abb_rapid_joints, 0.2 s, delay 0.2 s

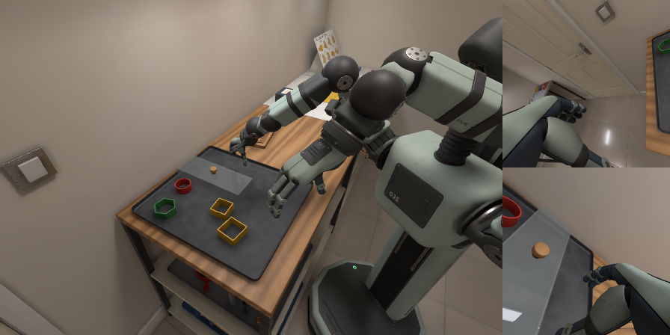R joints 148 2 -20 106 24 -20 46, 475 -452 955, 0 0 -100, 24 -97 0, 71, tips 12 -3 105, 20 81 105, 6 81 105, -8 34 56. L joints 156 -1 55 62 73 -42 -30, 519 40 1224, 0 0 -100, -100 0 0, 81, tips 13 10 103, 18 -89 104, 3 -89 105, -11 -90 102. Torso joints 652. Base. Camera 706 310 1547, -27 -73 -63, -94 35 0
T_ROB_R: MoveAbsJ [147.6,2.4,-20.4,106.3,24.0,-19.8,46.2], vmax, fine, tool0;
T_ROB_R: g_MoveTo 71.3;
T_ROB_R: Set_thumb [12.4,-2.8,104.6];
T_ROB_R: Set_index [20.0,81.1,105.2];
T_ROB_R: Set_middle [5.6,81.2,105.4];
T_ROB_R: Set_ring [-8.2,33.8,55.5];
T_ROB_L: MoveAbsJ [155.8,-1.5,55.0,61.7,72.6,-41.8,-29.5], vmax, fine, tool0;
T_ROB_L: g_MoveTo 80.6;
T_ROB_L: Set_thumb [12.6,10.3,103.3];
T_ROB_L: Set_index [17.7,-89.0,104.3];
T_ROB_L: Set_middle [3.3,-89.5,105.3];
T_ROB_L: Set_ring [-10.6,-90.1,102.1];
Set_torso [652.2];
Set_base [0.0,0.0,0.0];

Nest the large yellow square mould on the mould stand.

T_ROB_R: MoveAbsJ [145.1,-3.3,-12.4,101.6,21.3,-20.3,43.8], vmax, fine, tool0;
T_ROB_R: g_MoveTo 71.6;
T_ROB_R: Set_thumb [12.5,-3.3,104.6];
T_ROB_R: Set_index [19.9,81.3,105.2];
T_ROB_R: Set_middle [5.5,81.4,105.4];
T_ROB_R: Set_ring [-8.2,33.8,55.6];
